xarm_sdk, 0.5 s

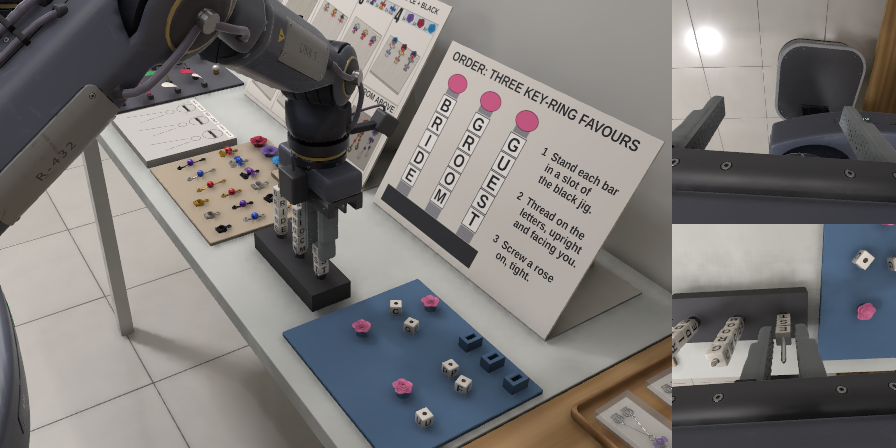R 534 37 78, 0 0 -100, 15 -99 0, 20. L 261 217 230, 0 0 -100, 0 -100 0, 110. Base. Camera 230 -654 615, 35 75 -56, 91 -42 0
right.set_servo_cartesian([533.7, 37.1, 77.8, 179.9, 0.1, 8.4])
right.set_gripper_position(158)
left.set_servo_cartesian([261.5, 217.1, 230.0, 180.0, 0.1, 0.0])
left.set_gripper_position(850)
base.move(0.0, 0.0, 0.0)

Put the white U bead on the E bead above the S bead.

right.set_servo_cartesian([534.2, 36.7, 118.8, 179.9, 0.0, 8.4])
left.set_servo_cartesian([261.4, 217.1, 230.1, 180.0, 0.1, 0.0])
